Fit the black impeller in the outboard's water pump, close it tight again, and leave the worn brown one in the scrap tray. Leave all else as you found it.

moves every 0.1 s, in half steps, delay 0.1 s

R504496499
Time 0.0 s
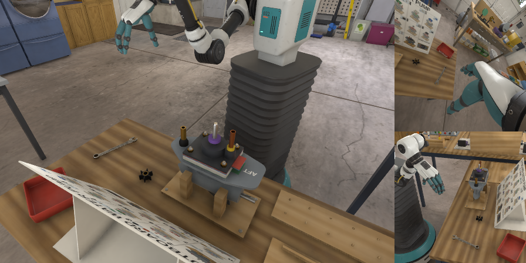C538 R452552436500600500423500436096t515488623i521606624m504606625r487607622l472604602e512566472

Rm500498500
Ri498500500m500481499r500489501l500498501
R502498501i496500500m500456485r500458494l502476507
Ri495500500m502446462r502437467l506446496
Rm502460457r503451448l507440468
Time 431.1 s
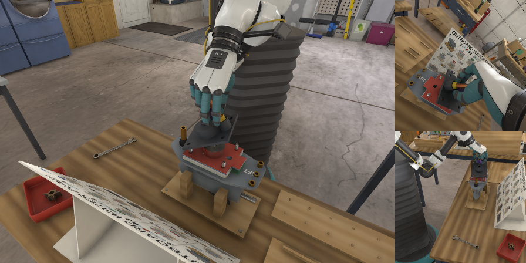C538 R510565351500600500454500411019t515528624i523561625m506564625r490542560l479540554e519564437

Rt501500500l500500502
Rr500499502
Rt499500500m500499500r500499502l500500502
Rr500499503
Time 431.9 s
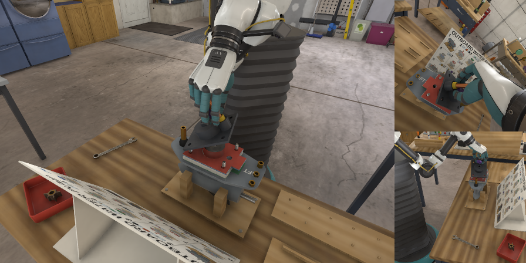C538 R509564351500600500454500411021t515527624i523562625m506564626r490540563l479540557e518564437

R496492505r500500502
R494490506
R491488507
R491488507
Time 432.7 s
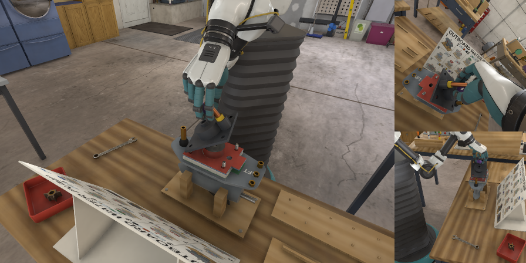C538 R506562353500600500454500411021t515527624i523562625m506564626r490540565l479539558e514563437

R483486511
R482486515
R478486516
R475486519
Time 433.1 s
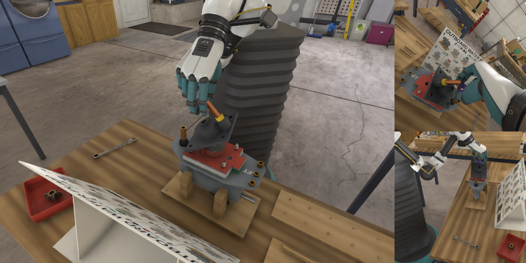C538 R502560355500600500454500411021t515527624i523562625m506564626r490540565l479539558e509563437

R473486518
R475490519
R477492517
R485494514
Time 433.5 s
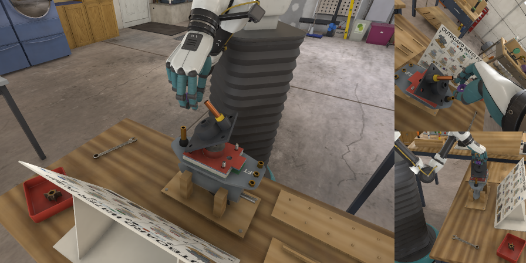C538 R497558358500600500454500411021t515527624i523562625m506564626r490540565l479539558e500563439

hold
hold
hold
hold
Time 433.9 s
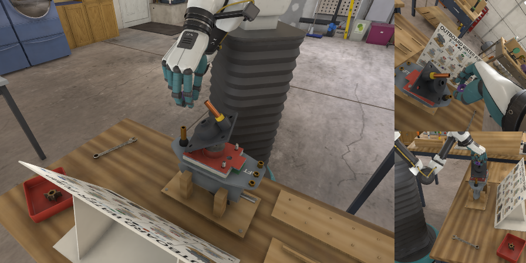C538 R496558359500600500454500411021t515527624i523562625m506564626r490540565l479539558e498563440

R501496503
R501496504
hold
hold
R501496503
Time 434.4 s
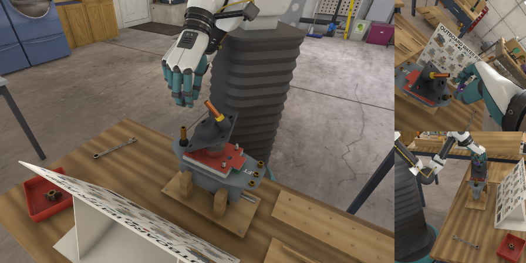C538 R496558360500600500454500411021t515527624i523562625m506564626r490540565l479539558e498563440

hold
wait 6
R493516508500504500500
R484536516500508500500
R473560524500512500500
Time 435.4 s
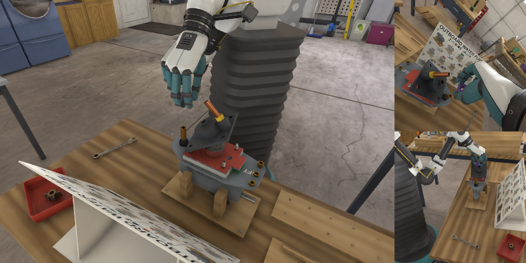C538 R494561361500600500452500412021t515527624i523562625m506564626r490540565l479539558e496563443

R469572529499514502500
R463582534499514502500
R462584538499514502500
R460584541499512502500
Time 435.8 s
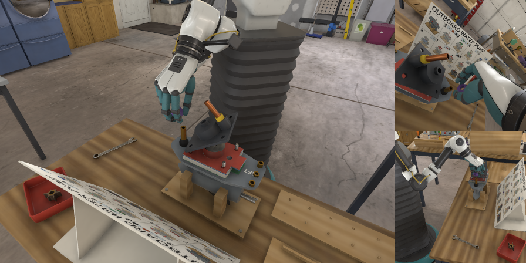C538 R487576366499600500445500417021t515527624i523562625m506564626r490540565l479539558e488566456

R464584543499510502500
R466586543499508502500
R469586542
R472586543
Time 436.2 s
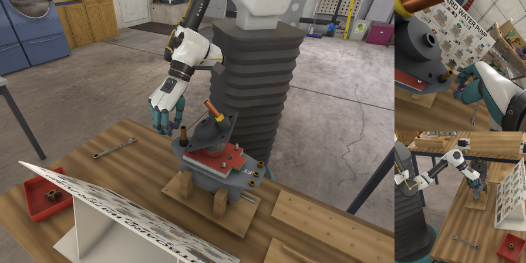C538 R480593374498600500440499420021t515527624i523562625m506564626r490540565l479539558e480566471

R476586545502500501500
R478586545503498499500
R479586548501496498500
R479586548500494500500
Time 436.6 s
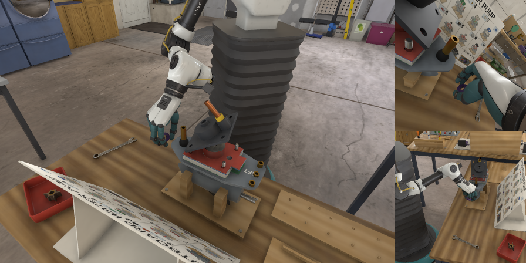C538 R475610383499600501441500419021t515527624i523562625m506564626r490540565l479539558e477565482

R479584550500492500500
R479580548500492500500
R482576545499490497500
R490564528
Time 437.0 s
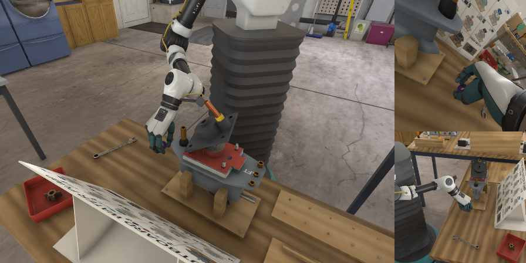C538 R471624391499600501445500417021t515527624i523562625m506564626r490540565l479539558e475563490

R495552515499496497500
R501534503
R503524499
R503512497
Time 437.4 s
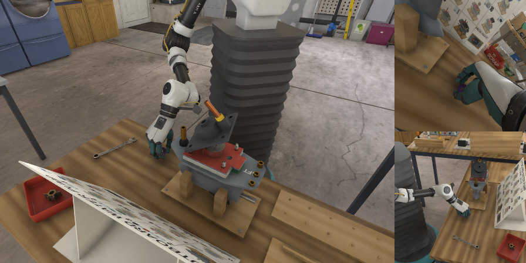C538 R470634394501600500447500415021t515527624i523562625m506564626r490540565l479539558e478564493

hold
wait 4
R501496498
hold
hold
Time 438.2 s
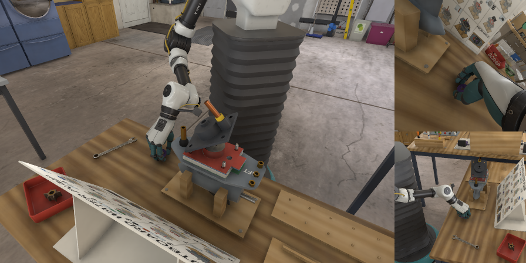C538 R470635394500600500447500415021t515527624i523562625m506564626r490540565l479539558e478565492

R503498499
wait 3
Rt500501500m500499500
Rt500498500i500502500m500502500
Rt500495500i500505500m500505500
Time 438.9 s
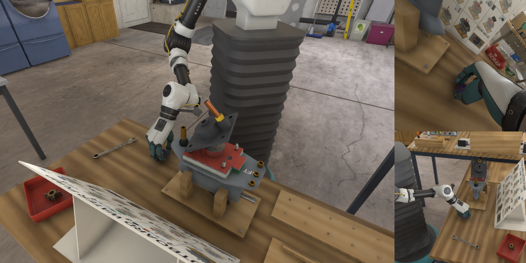C538 R470635394500600500447500415022t515527624i523562625m506564626r490540565l479539558e478565492

Rt500489500i500512501m500513500
Rt500492500i500512501r500500501l500500501
hold
Rm500502500
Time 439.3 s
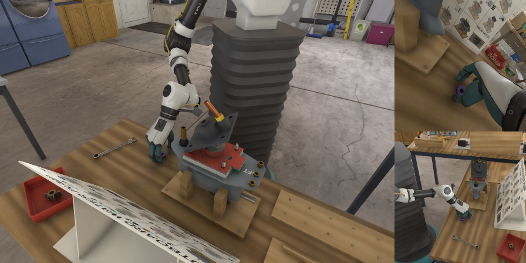C538 R470635394500600500447500415043t515517624i523575626m506577626r491540565l479539559e478565492

hold
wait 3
R501474498t500489500i500512499m500511499
R502448494t500486500i500515499m500514499
R502424477499502496500i500512500
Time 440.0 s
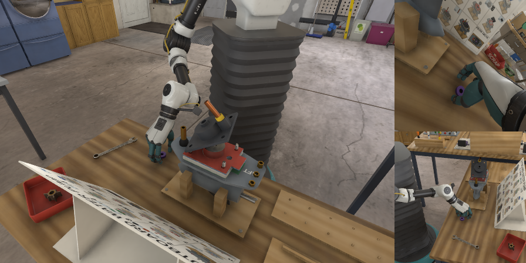C538 R470632394500600500447500415056t515511625i523582625m506583625r491540566l479539559e478565492

R504412459498504489500m500505500
R506398439496504486500
R510386429496502486500
R513378424494500485500
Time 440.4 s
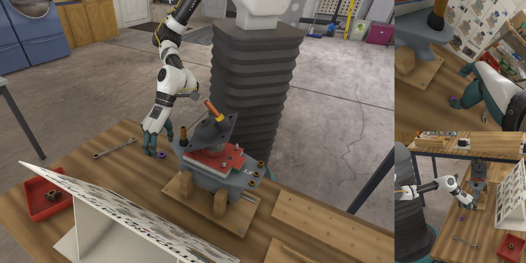C538 R471613384508600498445503416073t515503624i523591626m506591625r490540566l479539559e466557485

R517374426494500485500
R524376430494498485500
R533378435495496484500
R544380439493494478500
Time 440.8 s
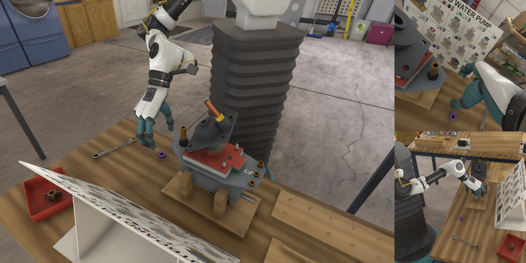C538 R475590370518598494447505416073t515503624i523591626m506591625r491540566l479539559e456547472

R558386442491494471500
R573400447490496463500
R584414453492496455500
R581430462494496456500
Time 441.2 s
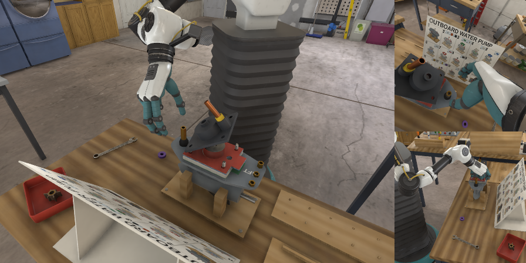C538 R488571360540591490451512414073t515503624i523591626m506591625r490540566l479539559e454542462

R569448471496496463500
R551478482496498475500
R536500489498498487500
R520508496
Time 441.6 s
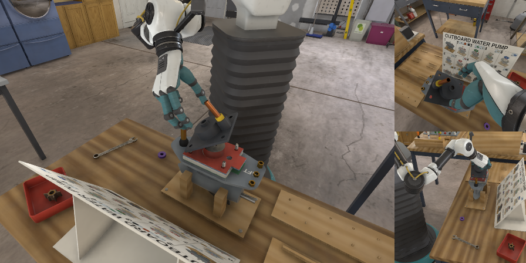C538 R499565355556582489456518412073t515503624i523591626m506591625r490540566l479539559e459546457

R509504499
hold
hold
hold
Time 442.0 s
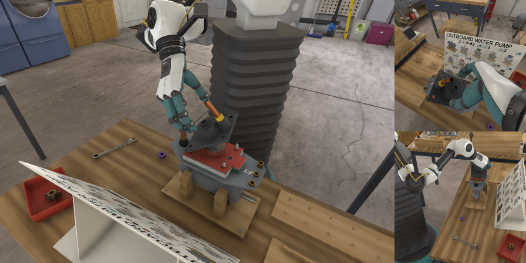C538 R500566355557582489456519412073t515503624i523591626m506591625r490540566l479539559e461548457

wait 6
R513510498
R522524497499502502500
R525528496
R520524496
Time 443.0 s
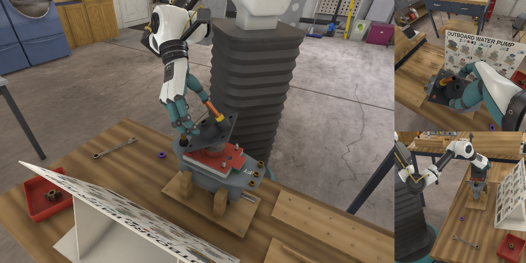C538 R502569355556582488455518412073t515503624i523591626m506591625r490540566l479539559e465551457

R516518497
R515516499
R511508499
R506502500t500506500i500496500m500495500
